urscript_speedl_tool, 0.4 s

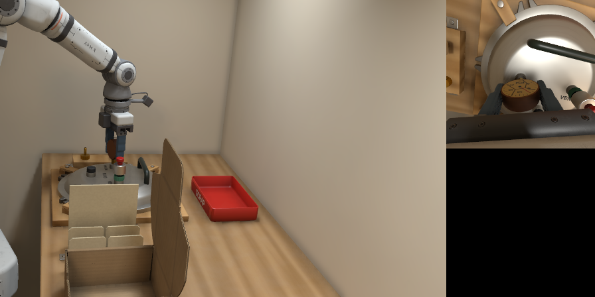R -242 506 1392, 0 100 0, 59 0 -81, 55. Camera 615, 4 31 95, 99 -11 0

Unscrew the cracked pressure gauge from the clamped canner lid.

speedl(in_tool([-0.002, -0.002, 0.000, 0.00, 0.01, -0.02]), a=5)
rq_move(98)
